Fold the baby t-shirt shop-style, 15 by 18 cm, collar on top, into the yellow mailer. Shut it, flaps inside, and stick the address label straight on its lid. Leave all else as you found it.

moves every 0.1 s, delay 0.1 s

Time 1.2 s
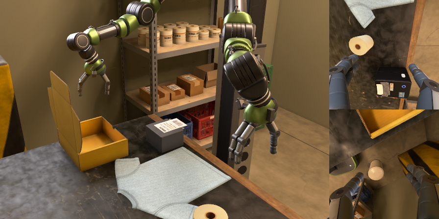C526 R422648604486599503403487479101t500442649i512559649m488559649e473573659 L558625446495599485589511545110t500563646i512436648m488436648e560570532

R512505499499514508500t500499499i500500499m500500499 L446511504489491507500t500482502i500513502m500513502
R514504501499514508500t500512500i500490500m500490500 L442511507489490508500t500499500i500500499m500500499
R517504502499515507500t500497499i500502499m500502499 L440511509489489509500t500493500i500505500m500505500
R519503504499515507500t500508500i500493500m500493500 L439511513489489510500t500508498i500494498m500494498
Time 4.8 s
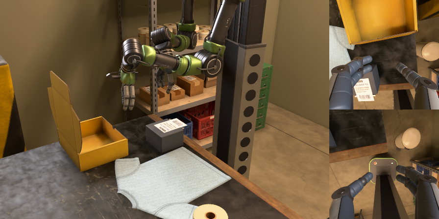C526 R500652627492600505454492588048t500468645i512533646m488533646e529619715 L461648575493599486468511594053t500535645i512465646m488466646e545614601

R518495506497506496500t500502500i500499500m500499500 L510497537508496497500t500495499i500504500m500504500
R516495506497505496500t500498501i500500501m500500501 L510497532507497497500t500486497i500511498m500511498
R514496505497504497500i500502501m500502501 L509498526506498497500t500499500i500501500m500501500
R512496504498503497500t500499501 L507498521505498497500t500502502i500499501m500499501
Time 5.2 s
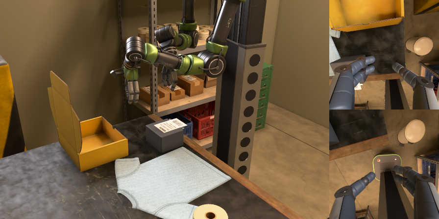C526 R506650628497600502459497591042t500471645i512530647m488530647e531619720 L464647587497600495464504593033t500524643i512474645m488474645e549615604

R509498503498502498500t500503500i500498500m500498500 L506498516504498498500i500498501m500498501
R506498502499502498500t500508498i500494499m500494499 L504498511t500503501
R504499501t500500499i500498500m500498500 L503498507
Rt500498500 L502499503501500500500
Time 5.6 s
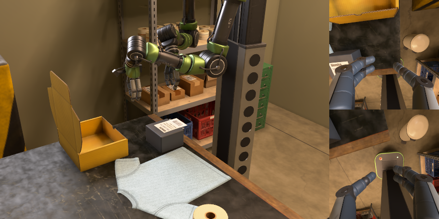C526 R509650629500600500462500593035t500475645i512527646m488527646e532618723 L466647592500600499462501593040t500529646i512472646m488472646e550616606

hold
Ri500501500m500501500
hold
L500499501
R501499501
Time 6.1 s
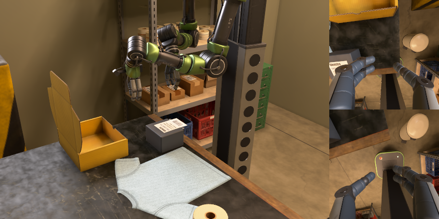C526 R509650629500600500462500593039t500472645i512528647m488528647e532618723 L466647593500600500462500593040t500529645i512472646m488472646e551616606

hold
L501499501
L501499502
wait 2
L501499501
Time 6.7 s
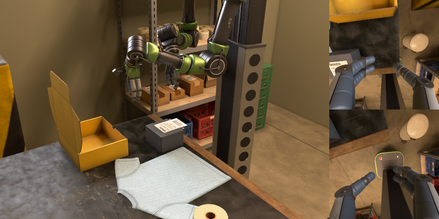C526 R509649629500600500462500593039t500472645i512528647m488528647e533618723 L466647593500600500462500593040t500529645i512472646m488472646e550616606

hold
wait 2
B502505502
B504513504
B507522507
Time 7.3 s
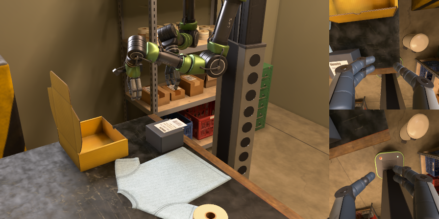C526 R510649628500600500462500592039t500472645i512528647m488528647e532618722 L467647592500600500462500592040t500529645i512472646m488472646e551616605

B509530510
B511538513
B513545515
B515552517
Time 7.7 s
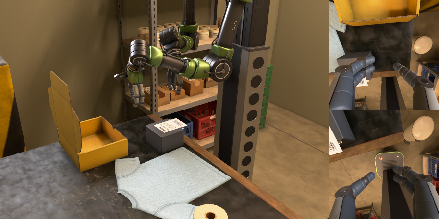C526 R512649612500600500459500591039t500472645i512528647m488528647e532618709 L470647575500600500459500591040t500529645i512472646m488472646e554616592

B517557519
B518561521
B519564522
B520568523
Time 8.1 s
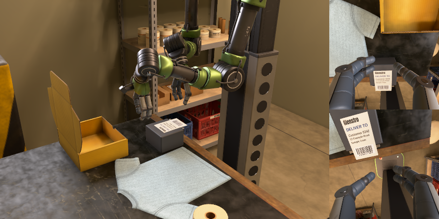C526 R519649584500600500454500589039t500472645i512528647m488528647e533618683 L479647544500600500454500589040t500529645i512472646m488472646e561616568

B520569524
B520569524
L502499500 B519568523
B519566522
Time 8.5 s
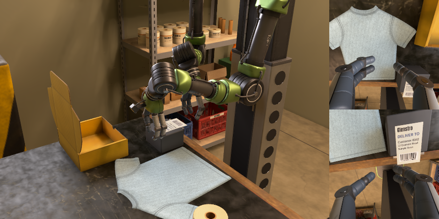C526 R529649550500600500448500585039t500472645i512528647m488528647e536618650 L492647508500600500448500585040t500529645i512472646m488472646e571616538

B518562521
B518558520
B516553518
B514547516
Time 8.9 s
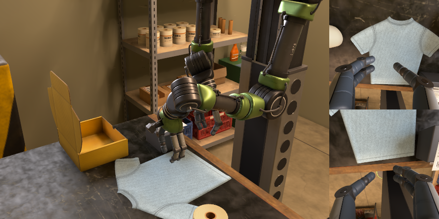C526 R539649521500600500443500582039t500472645i512528647m488528647e540618621 L505647476500600500443500582040t500529645i512472646m488472646e583616510

B512539513
B510532511
B507524508
B504515505
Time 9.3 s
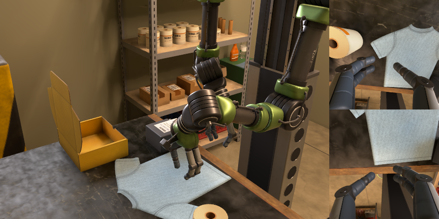C526 R547649503500600500440500580039t500471645i512528647m488528647e544618602 L514647457500600500440500580040t500529645i512472646m488472646e591616493

B502506502
hold
hold
hold
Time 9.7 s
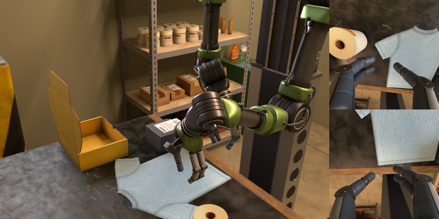C526 R548649501500600500439500580039t500471645i512528647m488528647e546618598 L516647455500600500439500579040t500529645i512472646m488472646e594616489

hold
hold
R501502499 L501502500
R501505501 L501506501
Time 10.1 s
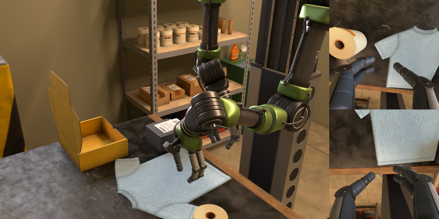C526 R548649501500600500439500580039t500471645i512528647m488528647e545618597 L515647455500600500439500579040t500529645i512472646m488472646e593616489

R500511502i500499500m500499500 L500512502
R500516502 L500517501
R501521500t500504499i500496499m500496499 L500523501
R501525499t500501500i500499500m500499500 L500527500
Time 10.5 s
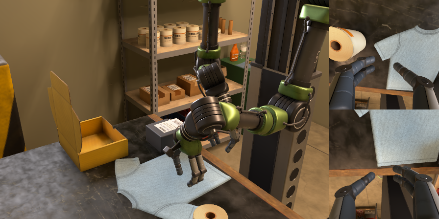C526 R548653501500600500439500580038t500472645i512527647m488527647e546618598 L515651455500600500439500579040t500529645i512472646m488472646e594616490

R501529499t500505499i500496499m500496499 L500531500
R501531500t500499501i500501501m500501501 L500533500
R501532500t500503500i500497500m500497500 L500535500
R501532500t500499500i500501500m500501500 L499535500
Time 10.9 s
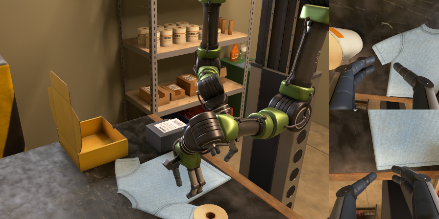C526 R548663501500600500439500580034t500474645i512525646m488525646e546618600 L515662455500600500439500580040t500529645i512472646m488472646e595617491

R501530499t500499500 L499534500
R500529499t500499500i500501500m500501500 L499531500
R500525499 L500527500
R500522500t500499500i500501500m500501500 L500523500
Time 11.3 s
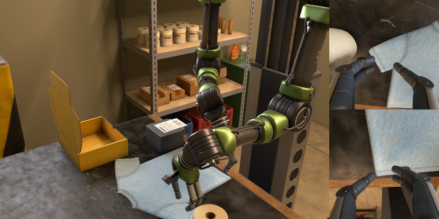C526 R548674500500600500439500580034t500474645i512525646m488525646e546618600 L515673454500600500439500580040t500529645i512472646m488472646e596617491

R501516500t500505499i500496499m500496499 L500518501
R501511500t500501500i500499500m500499500 L500512501
R501506500t500507498i500494499m500494499 L500506501
Rt500499501i500501501m500501501
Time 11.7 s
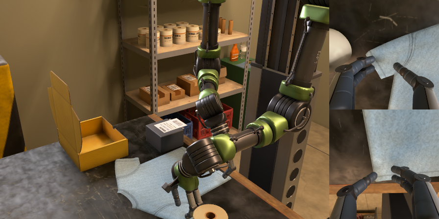C526 R548679500500600500439500580030t500476645i512523646m488523646e546618600 L514679454500600500439500580040t500529645i512472646m488472646e595617491

Rt500498501i500501501m500501501
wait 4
R501499502
hold
R501499502
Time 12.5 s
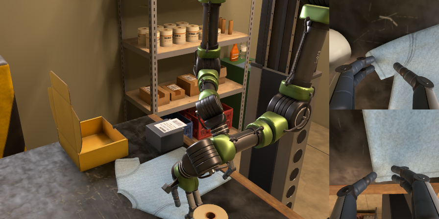C526 R548680500500600500439500580031t500475645i512524647m488524647e546618600 L514680454500600500439500580040t500529645i512472646m488472646e595617491

hold
hold
R500501501 L501501501
R500502501500501500500 L501502501500501500500
R500505501 L501504501
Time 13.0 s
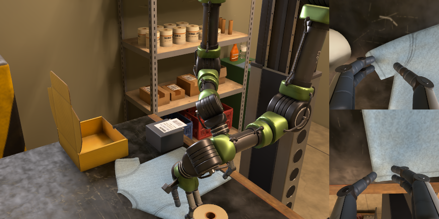C526 R548680500500600500439500580031t500475645i512524647m488524647e546618600 L514680454500600500439500580040t500529645i512472646m488472646e595617491

R501506501 L500506501
R501507500 L500507501
R501507500 L500507502
R500506500 L501506502
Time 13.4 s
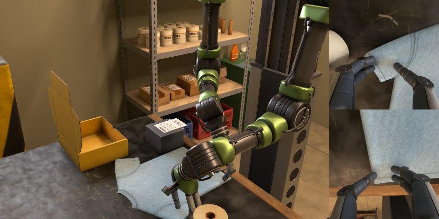C526 R548682500500600500440500580031t500475645i512524647m488524647e546618600 L514682454500600500440500580040t500529645i512472646m488472646e595616490

R500505500 L501504501
L501503501
hold
R500502501
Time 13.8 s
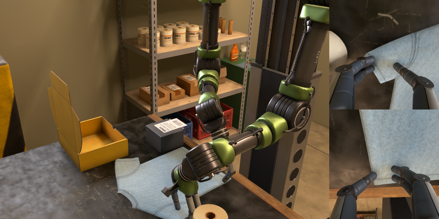C526 R548683500500600500440500580031t500475645i512524647m488524647e546618599 L514683455500600500440500580040t500529645i512472646m488472646e595616490

Lm500500501
hold
Li500500501
Rt500503499i500498499m500498499 L501502501t500496500i500503500m500503500
Rt500508498i500494499m500494499 Lt500486497i500510498m500510498
Rt500513496i500490497m500490497 Lt500478492i500517495m500518495
R501501501t500512496i500490497m500490497 L501501501t500482493i500515496
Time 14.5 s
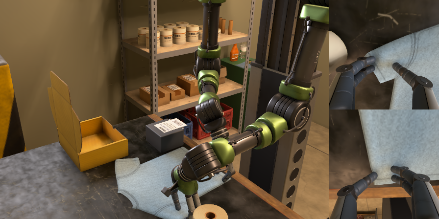C526 R548683500500600500440500580027t500478644i512522646m488522646e546618599 L514683455500600500440500580033t500525645i512475646m488474646e595616490

Rt500506499i500494499m500494499 L501500501t500493498i500508499m500508499
Rt500500501i500498501m500498501 L501499501500500500500t500502503i500501502m500500502
Rt500497503i500501502m500501502 Lt500505504i500498502
Rt500496502 Lt500505503i500497502m500497502
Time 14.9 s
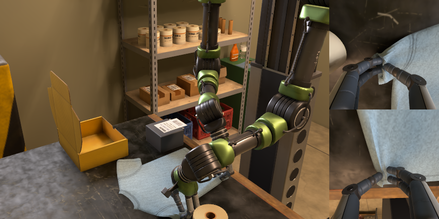C526 R548683500500600500440500580008t500488642i512514644m488514644e546618599 L514684455500600500440500580005t500510640i512488644m488488643e595616490

Rt500495502i500504501m500504501 Lt500508503i500494502m500494502
R500499501t500493501i500506501m500507501 Lt500511503i500490502m500490502
Rt500493501i500507501m500507501 Lt500511502i500489502m500489502
Rt500494501i500507501m500507501 L501500501t500510502i500490502m500490502
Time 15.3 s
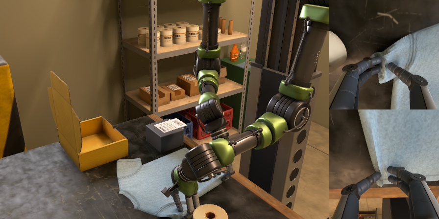C526 R548683500500600500440500580016t500483644i512516645m488516645e546618599 L514683455500600500440500580017t500518644i512483645m488483645e595616490

Rt500497501i500505501m500505501 Lt500508501i500492501m500492501
Ri500504501m500504501 Lt500506501i500493501m500493501
Lt500505501m500494501
R501501500t500504499i500498500m500498500 Lt500497499i500502500m500502500
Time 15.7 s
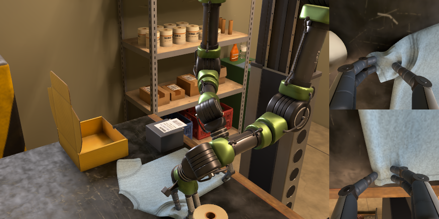C526 R548683500500600500440500580027t500477645i512522646m488522646e546618600 L514683455500600500440500580034t500527645i512475646m488475646e595616490

Rt500512496i500491498m500491498 Lt500486496i500511498m500510498
Rt500520492i500485495m500485495 Lt500476491i500519494m500518495
Rt500517493i500486495m500486495 Lt500475489i500521493m500520493
Rt500506498i500493498m500493498 Lt500487495i500512496m500512496
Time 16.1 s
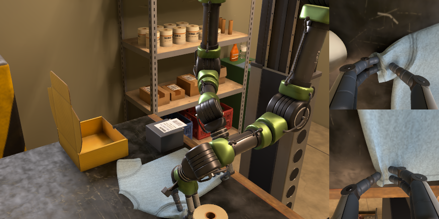C526 R548683500500600500440500580009t500488642i512514644m488515644e546618599 L514683455500600500440500580014t500514642i512483644m488483644e595616490

Rt500499502i500499501m500499501 Lt500498501i500504500m500504500
Rt500495503i500503502m500503502 Lt500504504i500499502m500499502
Rt500490504i500507503m500507503 Lt500512506i500492503m500492503
Rt500487504i500509503m500509503 Lt500516506i500488504m500488504
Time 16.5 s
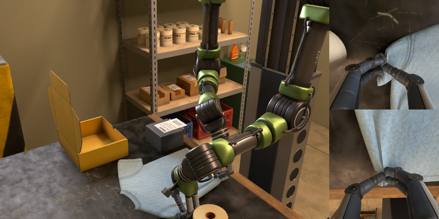C526 R548683500500600500440500580000t500493641i512509643m488509643e546618599 L514683455500600500440500580000t500506639i512491643m488491643e595616490

Rt500488504i500508503 Lt500514504i500489503m500489503
Rt500493503i500506502m500506502 Li500492502m500492502
R500500501t500497501i500505501 Lt500506501i500494501m500494501
Rm500504501 Li500495501m500495501
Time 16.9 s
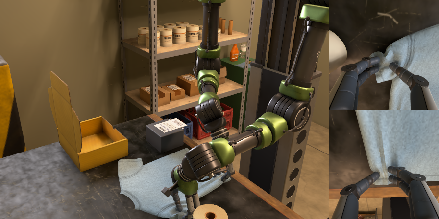C526 R548683500500600500440500580019t500480645i512516646m488517646e546618599 L514683455500600500440500580022t500521645i512481646m488481646e595616490

Rt500501500i500501501m500501501 Lt500502501i500498501m500498501
Lt500493498i500505499m500505499
Rt500508498i500495499m500495499 L501501500t500485495i500512497m500511497
Rt500513495i500490497m500490497 Lt500478491i500518494m500517494
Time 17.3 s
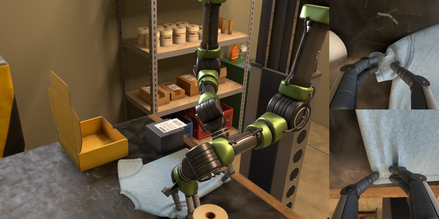C526 R548683500500600500440500580020t500481646i512518647m488518647e546618599 L514683455500600500440500580024t500521645i512480646m488480646e595616490

Lt500487495i500512496m500511496
Rt500504499i500496499m500495499 Lt500497500i500504499m500504500
Rt500499501m500499500 Lt500502502i500501501m500500501
Rt500497502i500502501m500502501 Lt500504503i500499502m500498502
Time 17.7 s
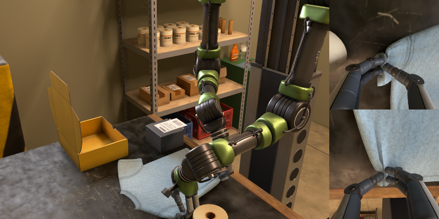C526 R548683500500600500440500580001t500492642i512510644m488510644e546618599 L514683455500600500440500580000t500507640i512492643m488492643e595616490

Rt500494503i500504502m500504502 Lt500508503i500494502m500494502
Rt500493503i500506502m500506502 Lt500511504i500491503m500491503
Rt500493502 Lt500509503i500491502m500492502
Rt500495501i500505501m500505501 Lt500506502i500493502m500493502
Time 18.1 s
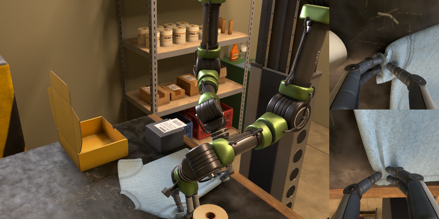C526 R548683500500600500440500580010t500485645i512513646m488513646e546618599 L514683455500600500440500580012t500515644i512486646m488486645e595616490

Rt500498501i500502501m500503501 Lt500502501i500496501m500496501
Rm500501501 Li500499501m500498501
Rt500506498i500496499m500496499 Lt500495498i500504499m500504499
Rt500512495i500492497m500491497 Lt500490496i500508497m500508497
Rt500515493i500489496m500488496 Lt500485494i500512496m500512496
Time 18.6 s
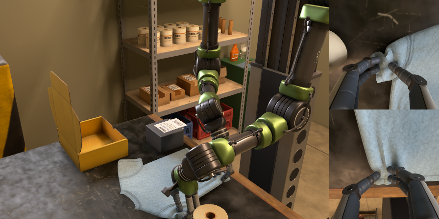C526 R548683500500600500440500580013t500484645i512515646m488514646e546618599 L514683455500600500440500580016t500517645i512484646m488484646e595616490

Rt500513494i500490496m500490496 Lt500481491i500516494m500516494
Rt500510496i500491497m500491497 Lt500483491i500515494m500515494
Lt500486493
Rt500512494i500490496m500489495 Lt500485492i500514494m500513494
Rt500514493i500488495m500487494 Lt500484491i500515493m500514494
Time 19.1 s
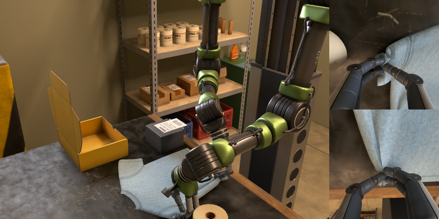C526 R548683500500600500440500580000t500494642i512507644m488507644e546618599 L514683455500600500440500580000t500506641i512493644m488493643e595616490

Rt500517491i500486494m500485493 Lt500482490i500517492m500516493
Rt500519488i500484492m500483491 Lt500480488i500518491m500517492
Rt500521487i500482491m500481490 Lt500479488i500519491m500518491
Rt500522486m500480490 Lt500479487
hold
Ri500482490 Li500519490
Rm500480489
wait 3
R502500499 L501499499
R502499497499500500500 L502499497499500499500
R504499494 L504498493498500499500
R505499492498500499500 L506498491497500498500
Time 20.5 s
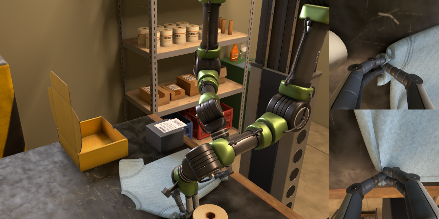C526 R548683500500600500440500580000t500495641i512505644m488506644e546618599 L515683454500600500440500580000t500505641i512493644m488494644e595616490

R506499491498500498500 L507497489496500497500
R506498491497500498500 L507497489496500497500
R505497492497500498500 L505496490495500496500
R504497495496500498500 L504495493495500496500
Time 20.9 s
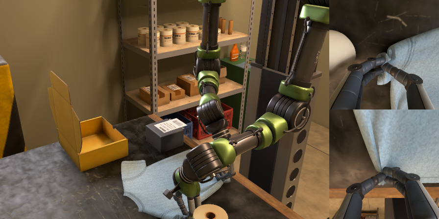C526 R550683496502600498440503580000t500495641i512505644m488506644e545618597 L516683451503600496440505580000t500505641i512493644m488494644e594616490

R502497497495500497500 L501492498495500496500
R500497500494500496500 L499488502494500496500
R499496502493500495500 L497483506494500496500
R499495503492500494500 L496480508493500495500
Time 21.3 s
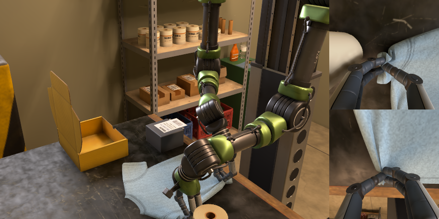C526 R550682495505600493440509580000t500495641i512505644m488506644e545618598 L517680449508599490441512579000t500505641i512493644m488494644e594616490

R499495504491500493500 L494479510493500495500
R499495503491500493500 L493480511493500495500
R499496504492500494500 L491482513494500495500
R498496503492500494500 L490484514494500495500
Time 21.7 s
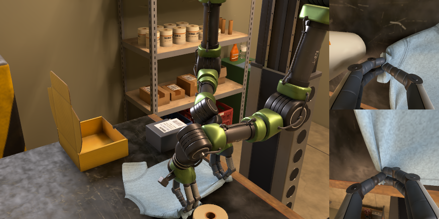C526 R550681495513598483441521578000t500495641i512505644m488506644e547618603 L515674451513598482442522578000t500505641i512493644m488494644e593616491

R498497504492500495500 L488486517493500495500
R498497505492500495500 L486488520493500495500
R498497505493500495500 L485489522492500495500
R497497505493500495500 L484491523493500495500
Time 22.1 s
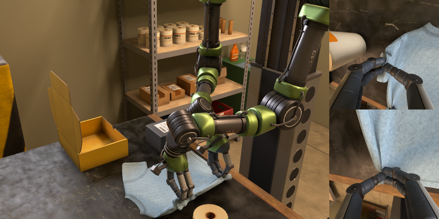C526 R549679496519595474443532576000t500495641i512505644m488506644e549617607 L511669456519595475443532576000t500505641i512493644m488494644e590616492

R497498505493500495500t500522486 L484493522493500495500
R498498505493500495500 L485495521493500495500
R498500505493500495500 L487498520493500495500
R498500505494500495500 L488501518493500495500
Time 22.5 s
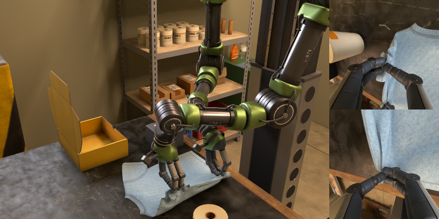C526 R548678497524591467445541573000t500495641i512505644m488506644e551617609 L506667463525591467445541573000t500505641i512493644m488494644e584614494

R498501505494500495500 L489505517494500495500
R497500504494500495500 L489508516494500495500
R498501504493500495500 L489510515494500496500
R497501504494500495500 L490511515494500496500
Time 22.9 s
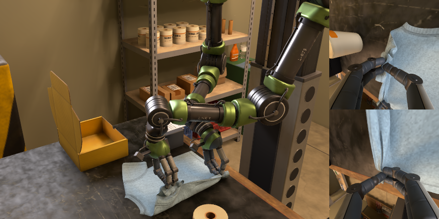C526 R548679499530587460448550569000t500495641i512505644m488506644e553616611 L502668469530586460448550569000t500505641i512493644m488494644e579613496

R498501505494500496500 L491511514494500496500t500479487
R498500504495500496500 L492512514495500497500
R499501504495501497500 L492513513496500497500
R499502504495500497500 L492514513496500497500
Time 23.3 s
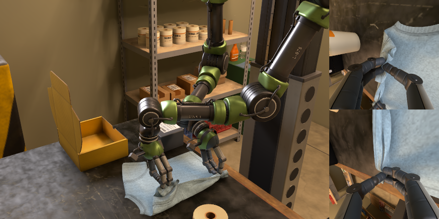C526 R546679500534582454451557566000t500495641i512505644m488506644e555616611 L498672474535582454451558565000t500505641i512493644m488494644e573611498

R498503504496500497500 L491514512496501497500
R498503503496500497500 L492514512496501498500
R499503502 L494512510497500498500
R500502502498500499500 L496510507498500499500
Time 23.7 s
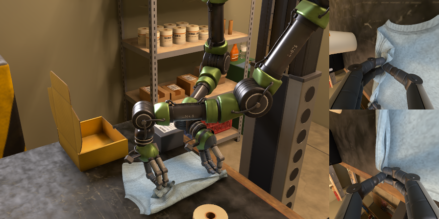C526 R546680501537578450453562563000t500495641i512505644m488506644e556616611 L495677478538578450453563563000t500505641i512493644m488494644e568608500

L498505504
hold
hold
R501500500
